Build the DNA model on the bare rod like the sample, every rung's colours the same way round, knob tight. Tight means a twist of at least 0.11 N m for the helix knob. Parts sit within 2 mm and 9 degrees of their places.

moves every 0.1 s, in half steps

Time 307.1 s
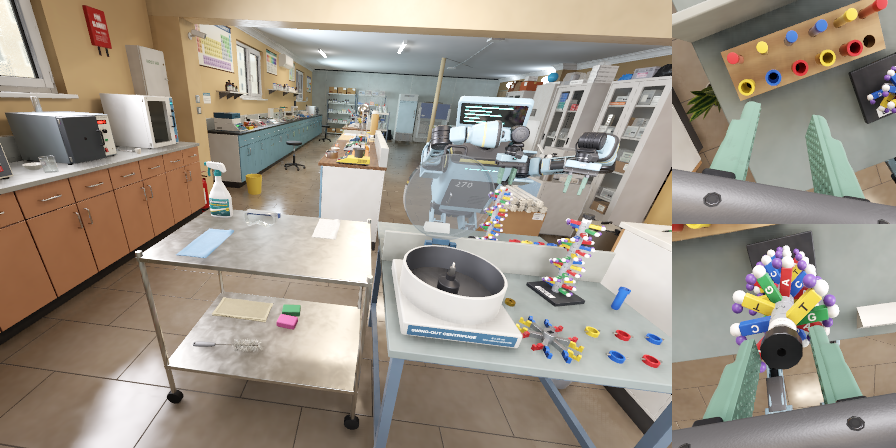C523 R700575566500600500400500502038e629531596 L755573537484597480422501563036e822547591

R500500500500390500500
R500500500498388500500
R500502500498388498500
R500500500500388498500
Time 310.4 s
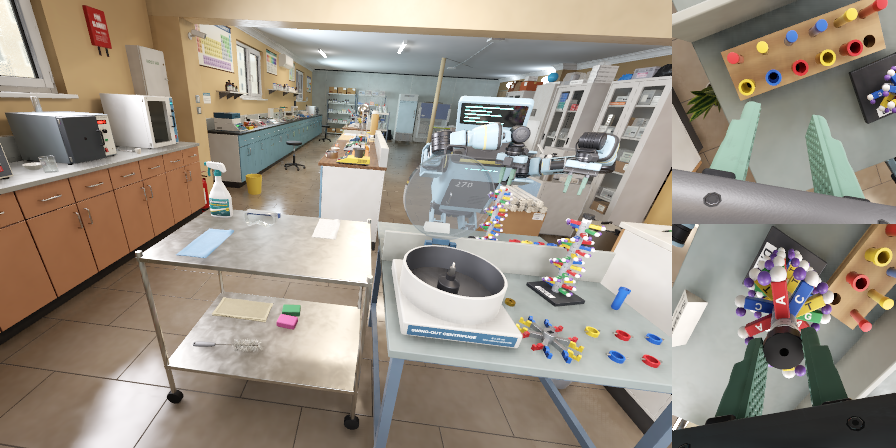C523 R700575567500600500567500426027e629537593 L755573537484597480422500563036e822547591

R496500499502614500500e496472515
R498500498502614500500
R498500498502614500500
R498498498502610500500
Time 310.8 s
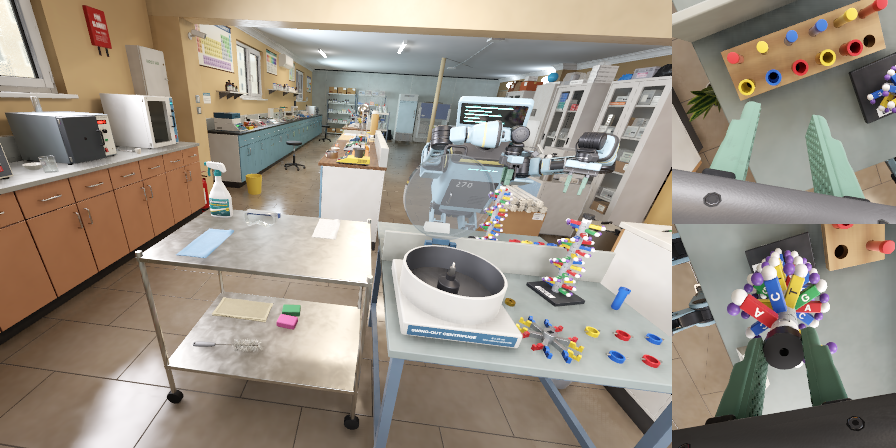C523 R700575566501600500482500402027e629531596 L755573538484597480422500563036e822547591

R496498499502584500500
R496498501502556500500
R498498500502542500500e503484508
R498498500502540502500
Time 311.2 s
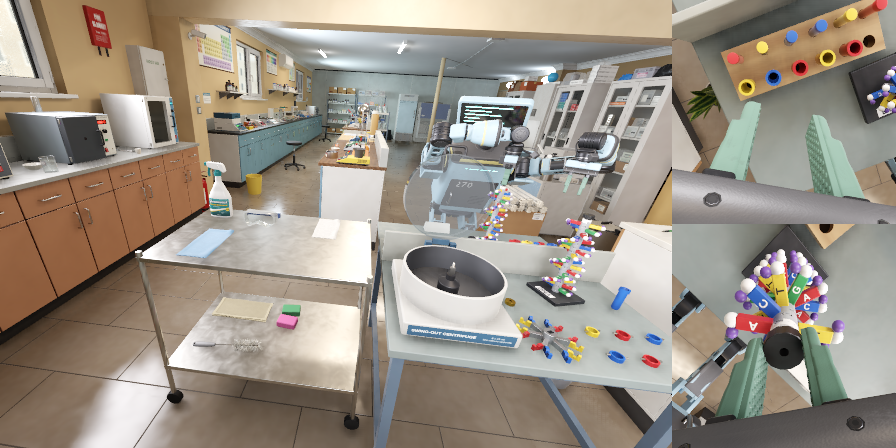C523 R700576566501600499447500415027e629528598 L755573537484597480422500563036e822547591

R498498500502538502500
R496498501502542500500
R496498501502568500500
R498498500504598499500
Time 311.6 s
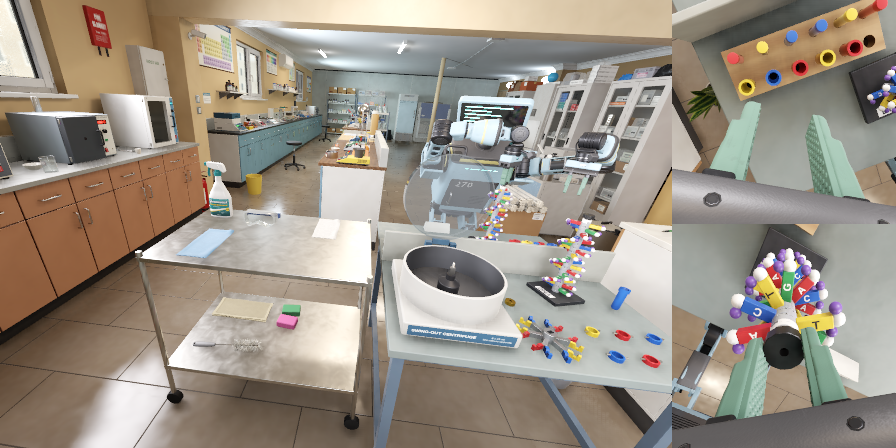C523 R700576566500600499420500440027e629525599 L755573537484597480422500563036e822547591

R500498500504610499500e509468521
R498498500504608499500
R498498500502582500500
R498498500502554500500
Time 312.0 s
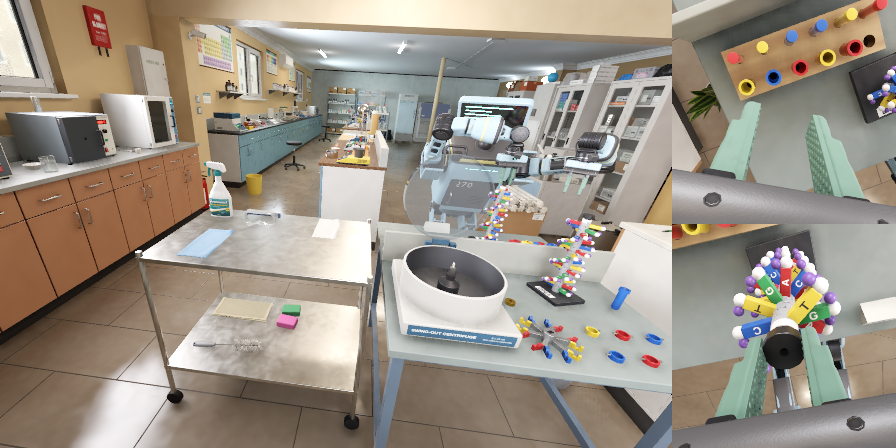C523 R700576566500600500401500512027e631519603 L755573537484597480422500563036e822547591

R498498500502540498500
R500498500502538498500
R500498500502538500500
R500498500500542500500
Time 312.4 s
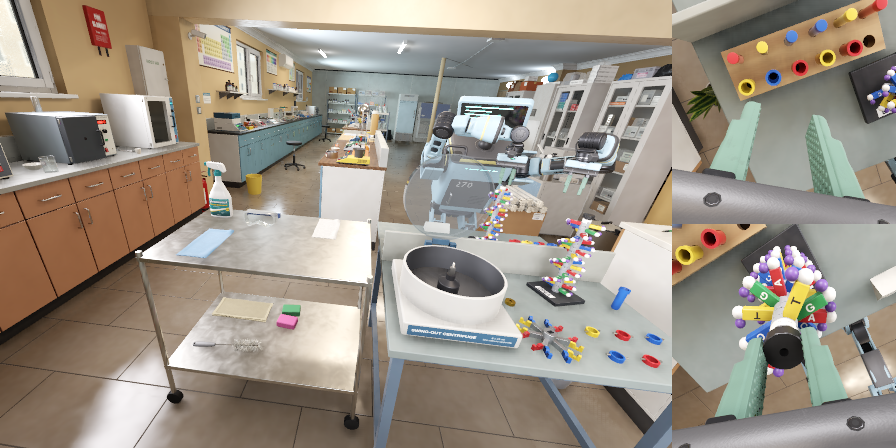C523 R700576566500600500408500540027e632517604 L755573537484597480422500563036e822547591

R500498500500566498500
R500498500502588498500e513472522
R500498500502578500500
R500498500502554500500
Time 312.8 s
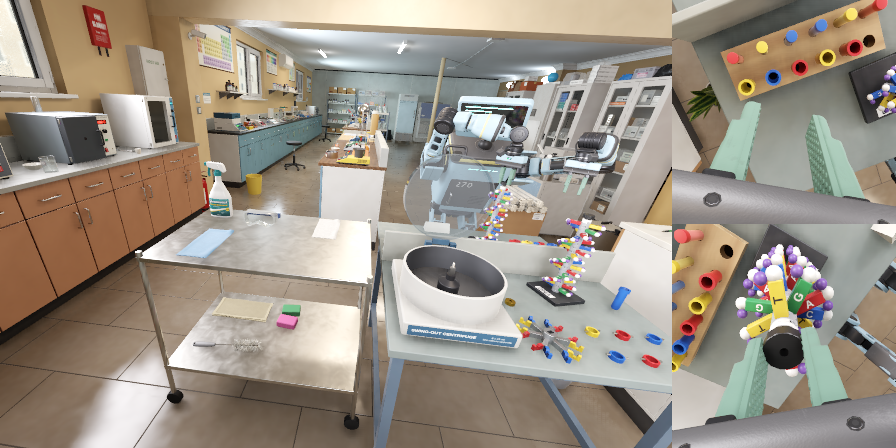C523 R700576566500600500442500581027e635513608 L755573538484597480422500563036e822547591

R500498500500538500500
R500498500500536500500
R500498500502536500500
R502498500500534500512
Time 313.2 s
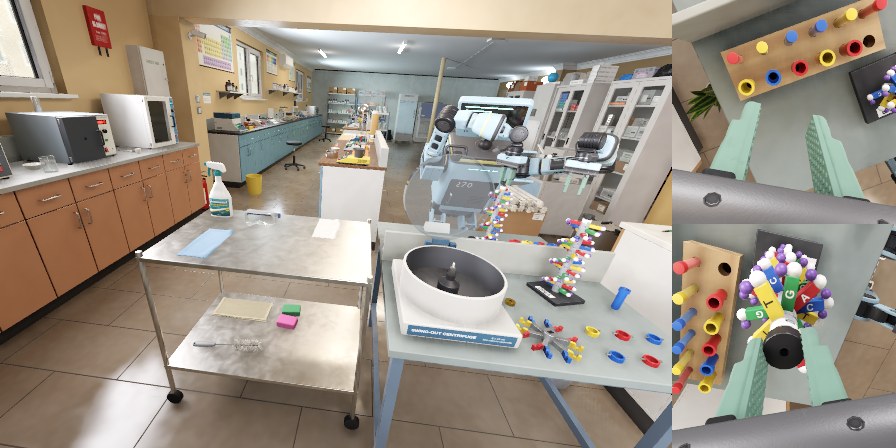C523 R700576566500600500466500594027e636511610 L755573537484597480422501563036e822547591

R502498500500522500500
hold
hold
R498500500500492500500
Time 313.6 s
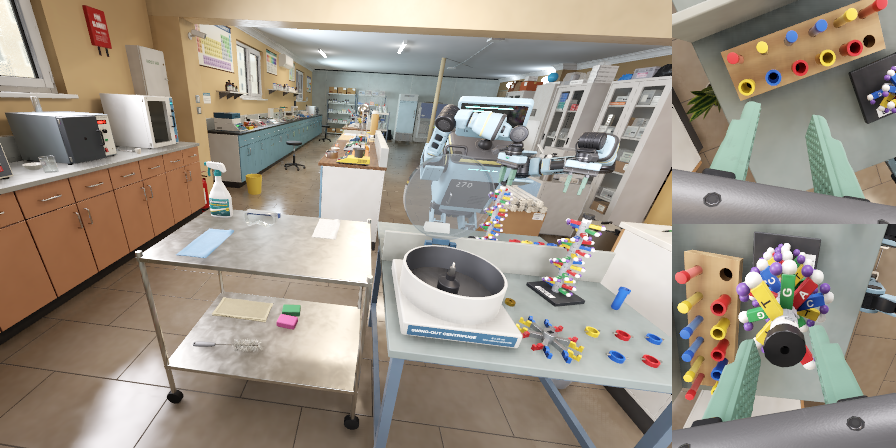C523 R700575566500600500472500596039e637510611 L755573537484597480422501563036e822547591

R498500502500452500500e471538468
R498500502500410500500e458568445
R497502496500392498500
R497500496498388498500
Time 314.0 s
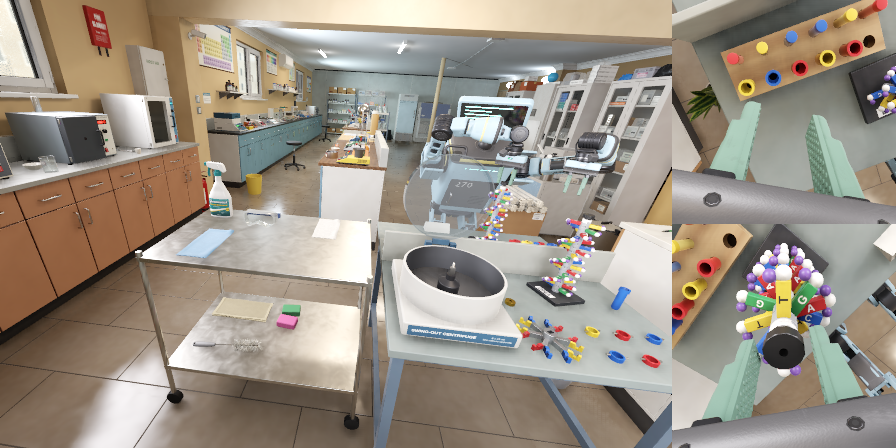C523 R700575566501600500420500560039e631520603 L755573537484597480422501563036e822547591

R500500500498388500500
R500500502498388500500
R500500500498388500500
R500500500498386500500
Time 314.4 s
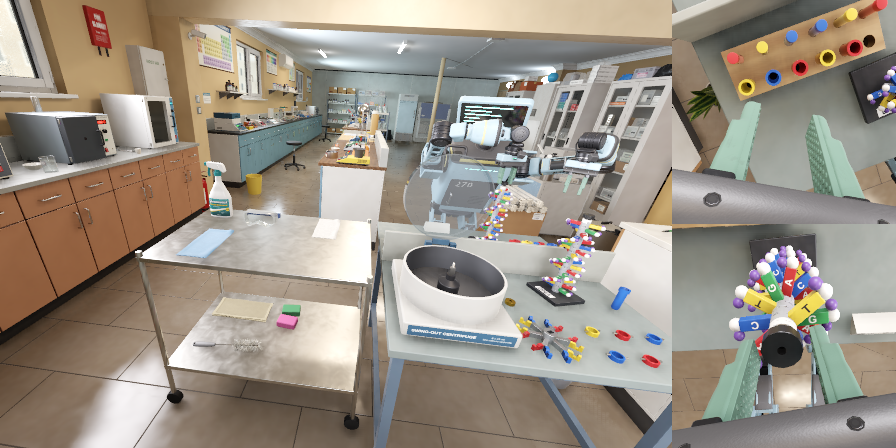C523 R700575566500600500402500480039e629527598 L755573537484597480422501563036e822547591

R500502500498386500500e498524486
R500502500498388500500
R500500500500386500500
R500500500500386500500
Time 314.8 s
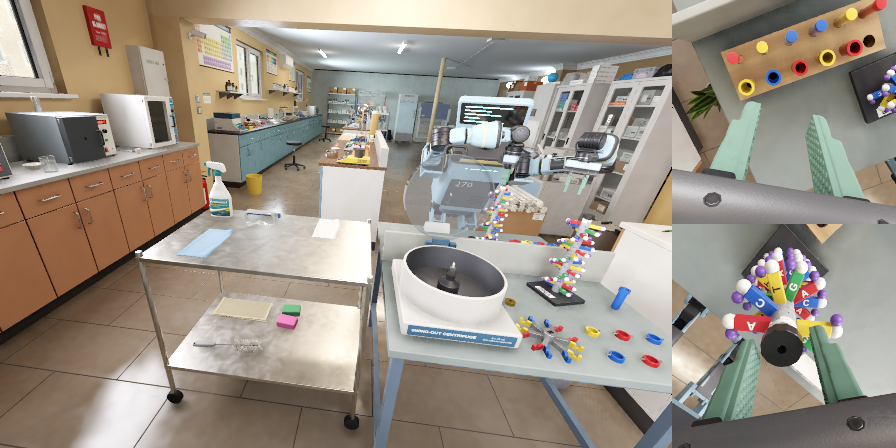C523 R700575566500600500440500420039e629533595 L755573538484597480422501563036e822547591

R500500500498386500500e499522490
R500500500498386500500
R498500500500388500500
R500500500500386500500
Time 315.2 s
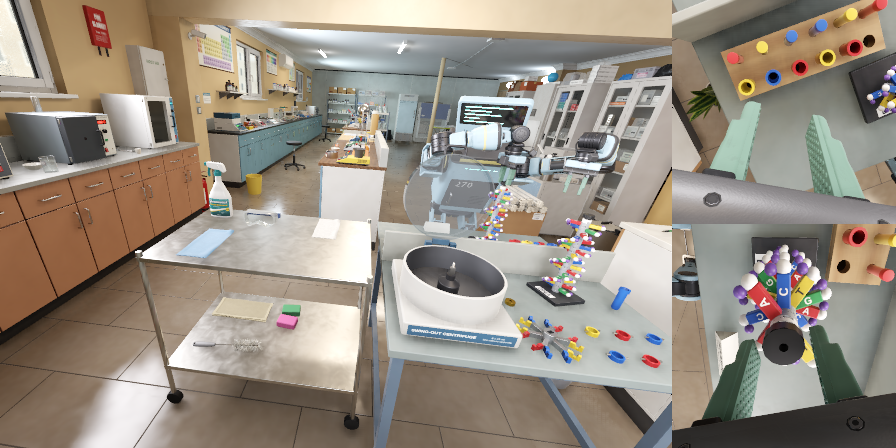C523 R700575567500600500530500405039e629538593 L755573538484597480422501563036e822547591

R500502498498386498500e501518492
R500502500498388498500
R498500500500386500500
R500500500500386500500
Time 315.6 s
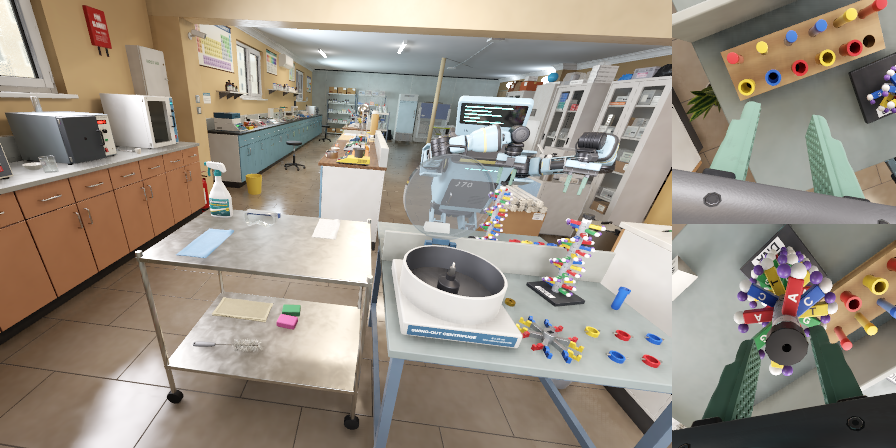C523 R700575566500600500591500459039e629543591 L755573538484597480422501563036e822547591

R500500500498388500500
R500500500498388500500e503512495
R500500500498388500500e502492502
R500500500500396500500e497490505
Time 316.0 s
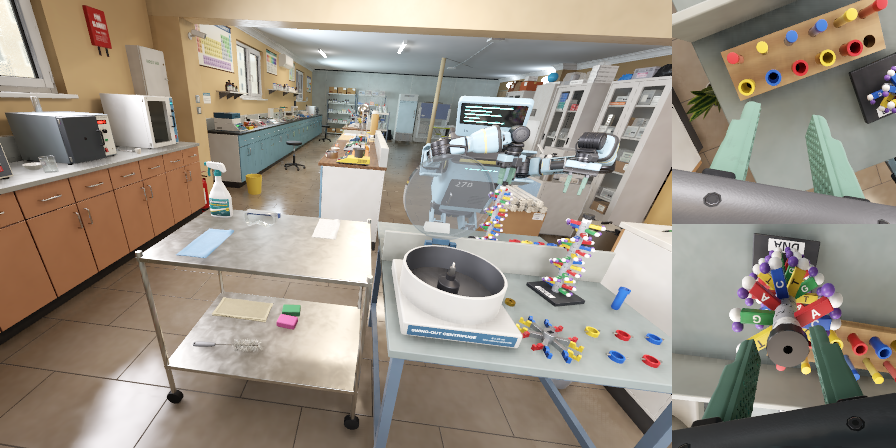C523 R700575566500600500592500538039e630545590 L755573537484597480422500563036e822547591

R500500500500432500500
R500500500500472500500
hold
R500500500500500500461
